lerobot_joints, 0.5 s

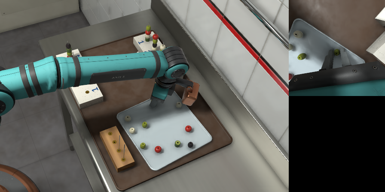R joints 23 17 84 6 89 32, 739 -259 27, -12 17 -98, 82 57 0, 22. Camera 109 -810 1132, 44 42 -79, 74 -67 5
{"j1.pos": 22.8, "j2.pos": 16.7, "j3.pos": 83.9, "j4.pos": 6.5, "j5.pos": 89.5, "j6.pos": 31.6, "grip.pos": 20}

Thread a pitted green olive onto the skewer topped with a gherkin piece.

{"j1.pos": 22.8, "j2.pos": 16.8, "j3.pos": 83.8, "j4.pos": 6.4, "j5.pos": 89.7, "j6.pos": 31.6, "grip.pos": 15}
